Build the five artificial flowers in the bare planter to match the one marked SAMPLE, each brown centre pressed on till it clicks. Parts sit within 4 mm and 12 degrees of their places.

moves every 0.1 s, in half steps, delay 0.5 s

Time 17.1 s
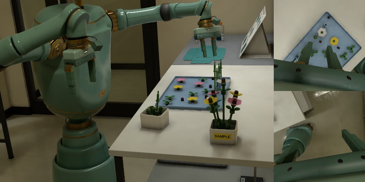C519 R447595544500600500457500410110e379566545 L575615676506595470402499479036e531571752

L500510500500500500500
hold
hold
hold
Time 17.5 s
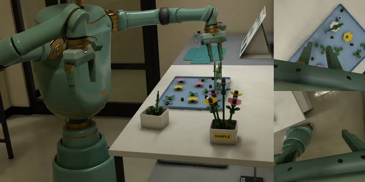C519 R447595544500600500457500410110e379566545 L583624687507594467402500479036e529576758

L498508500
L498520500
L498540502
L500556502
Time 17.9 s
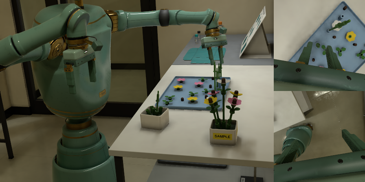C519 R447595543500600500457500410110e379566545 L583627688507594467402500479036e529578758

L500556500
L498544500
L498524500
L498510500
L500502500
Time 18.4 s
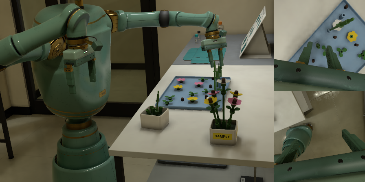C519 R447595543500600500457500410110e379566545 L583632688507594467402500479036e529580758

hold
hold
L500498500500500500464
hold
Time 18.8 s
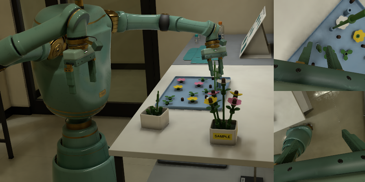C519 R447595543500600500457500410110e379566545 L583642688507594467402500479036e528584757

hold
hold
hold
hold
